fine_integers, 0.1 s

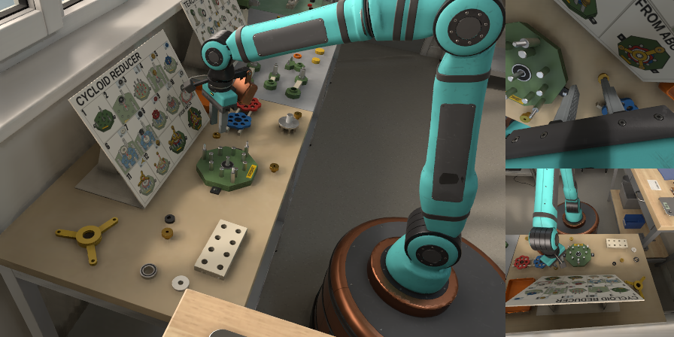R 716 -91 795, 0 1 -100, 74 -67 -1, 38. Camera 461 851 1465, 11 -76 -64, -97 -23 10
71625,-9064,79500,-28678,-12652,28,3765

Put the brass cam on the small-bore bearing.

72605,-11537,76951,-29414,-11030,-18,3765
